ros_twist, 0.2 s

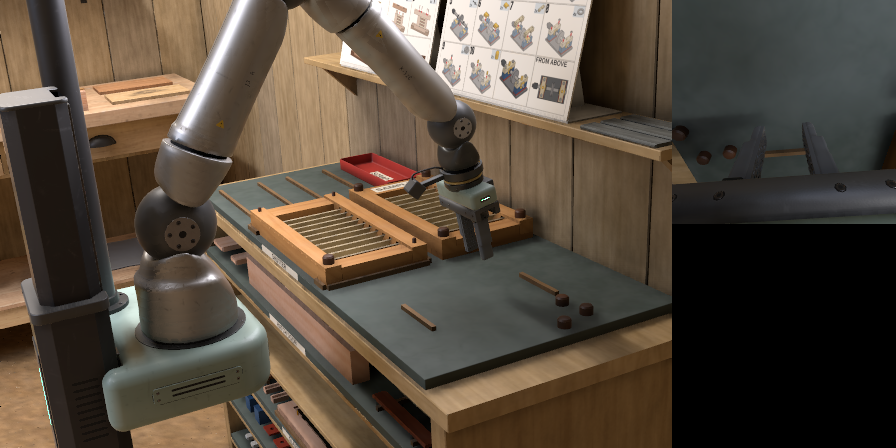R 533 -26 108, 20 0 -98, 0 100 0, 36. Base. Camera -213 -1183 640, 37 87 -33, 91 -41 -8

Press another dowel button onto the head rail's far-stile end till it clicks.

twist: {linear: {x: 0.165, y: -0.178, z: -0.023}, angular: {x: 0.00, y: 0.00, z: 0.00}}
gripper: {position: 0.036}
cmd_vel: {linear: {x: 0.000, y: 0.000}, angular: {z: 0.00}}
